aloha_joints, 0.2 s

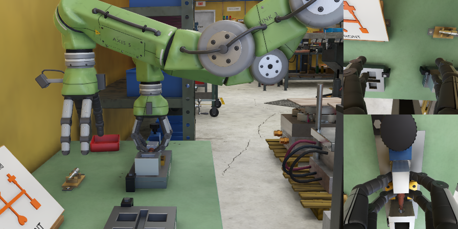R joints -2 -23 41 84 135 128 -42, 409 -186 60, 0 1 -100, -100 3 0, 22, tips 18 -18 145, 18 19 146, -18 13 144, -18 -13 144. L joints -16 5 45 60 125 141 -129, 529 69 152, 0 0 -100, 0 -100 0, 126, tips 18 74 147, 18 -74 147, -18 -74 147, -18 74 147. Torso joints 819. Base. Camera 323 886 353, 3 -98 -18, -100 -3 -2
[-0.279, 0.082, 0.787, 1.044, 2.183, 2.466, -2.249, 1.00, 0.018, 0.074, 0.147, 0.018, -0.074, 0.147, -0.018, -0.074, 0.147, -0.018, 0.074, 0.147, -0.031, -0.401, 0.721, 1.469, 2.348, 2.240, -0.739, 0.17, 0.018, -0.018, 0.145, 0.018, 0.019, 0.146, -0.018, 0.013, 0.144, -0.018, -0.013, 0.144, 0.819, 0.000, 0.000, 0.000]

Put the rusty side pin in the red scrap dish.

[-0.279, 0.081, 0.787, 1.045, 2.183, 2.466, -2.249, 1.00, 0.018, 0.074, 0.147, 0.018, -0.074, 0.147, -0.018, -0.074, 0.147, -0.018, 0.074, 0.147, -0.033, -0.403, 0.726, 1.471, 2.342, 2.245, -0.741, 0.06, 0.018, -0.005, 0.139, 0.018, -0.008, 0.133, -0.018, -0.024, 0.119, -0.018, 0.023, 0.121, 0.819, 0.000, 0.000, 0.000]
